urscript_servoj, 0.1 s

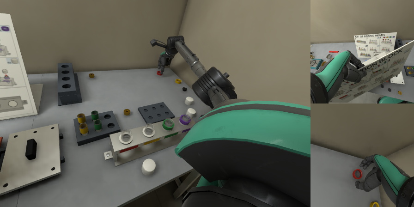R joints 74 65 -36 42 52 -63 18, 558 -732 34, -1 1 -100, 69 -73 -2, 49, tips 15 15 124, 24 79 125, 6 79 125, -10 40 66, -21 39 59. L joints 138 44 -67 80 99 -107 56, 491 179 447, -11 -33 -94, -99 -8 14, 0, tips 15 -37 124, 21 -49 125, 5 -49 123, -13 -47 121, -28 -49 109. Torso joints 161. Base. Head -52 32. Camera 159 -71 391, 39 -67 -63, -77 -62 18
servoj([1.2854, 1.1352, -0.6287, 0.7300, 0.9076, -1.0969, 0.3069]) # right
rq_move(124) # right
set_thumb([0.015, 0.015, 0.124]) # right
set_index([0.024, 0.079, 0.125]) # right
set_middle([0.006, 0.079, 0.125]) # right
set_ring([-0.010, 0.040, 0.066]) # right
set_little([-0.021, 0.039, 0.059]) # right
servoj([2.4132, 0.7614, -1.1733, 1.4025, 1.7205, -1.8752, 0.9803]) # left
rq_move(255) # left
set_thumb([0.015, -0.037, 0.124]) # left
set_index([0.021, -0.049, 0.125]) # left
set_middle([0.005, -0.049, 0.123]) # left
set_ring([-0.013, -0.047, 0.121]) # left
set_little([-0.028, -0.049, 0.109]) # left
set_torso([0.161])
set_base([0.000, 0.000, 0.0000])
set_head([-0.9062, 0.5521])

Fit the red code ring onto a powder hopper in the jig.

servoj([1.2733, 1.1388, -0.6280, 0.7392, 0.9071, -1.0871, 0.3202]) # right
set_thumb([0.015, 0.014, 0.124]) # right
set_ring([-0.010, 0.040, 0.065]) # right
set_little([-0.022, 0.039, 0.059]) # right
servoj([2.4149, 0.7592, -1.1733, 1.3992, 1.7207, -1.8773, 0.9794]) # left
set_thumb([0.018, -0.075, 0.103]) # left
set_index([0.018, -0.019, 0.108]) # left
set_middle([0.005, -0.043, 0.120]) # left
set_ring([-0.011, -0.040, 0.117]) # left
set_base([0.000, 0.000, -0.0004])
